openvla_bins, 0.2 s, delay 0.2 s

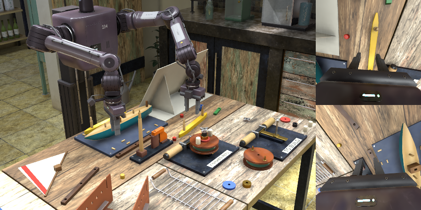R -171 102 1568, 3 91 42, -46 -36 81, 30. L 164 25 1851, 2 91 42, 82 23 -53, 45. Base. Camera 1677, -3 -91 -42

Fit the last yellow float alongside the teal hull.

128 128 128 128 128 128 70 131 129 129 128 128 128 105 128 128 128
